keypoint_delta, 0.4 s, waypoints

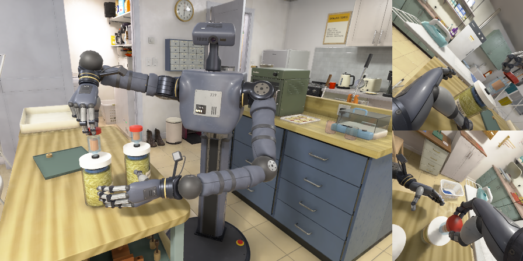R -315 237 726, 0 100 2, 11 2 -99, 39, tips 15 19 124, 24 73 126, 6 74 125, -10 43 56, -22 42 51. L -225 384 665, -82 6 57, 57 -2 82, 96, tips 15 20 118, 21 -114 120, 3 -114 121, -13 -115 117, -29 -112 97. Base. Camera 502, 1 31 95, 100 -4 0

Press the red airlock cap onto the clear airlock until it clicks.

R500507502499501484497500514t504541484i498478494m499479492r500500500l501499501 L500500501497500496502499504t501501500i500500500m500500501r500501500l500499499 B500500500
